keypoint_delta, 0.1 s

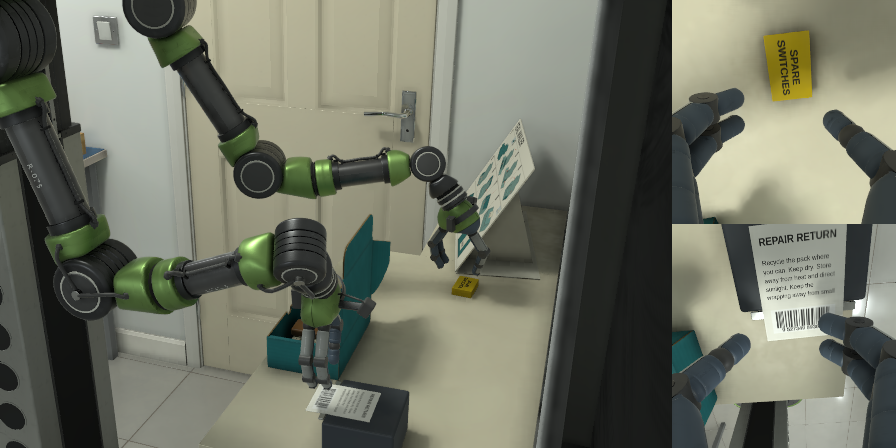R -8 664 1000, 7 100 -4, -30 -2 -95, 53, tips 0 -35 145, 12 35 146, -12 36 147. L 270 707 1461, 9 99 12, 82 -1 -58, 62, tips 0 40 145, 12 -39 147, -12 -39 146. Base. Camera 1563, 0 39 92, 100 -1 0

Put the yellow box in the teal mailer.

R500500500501500504499500496t500500500i500500500m500500500 L525505519505501518482499496t500501500m500500500 B500500500
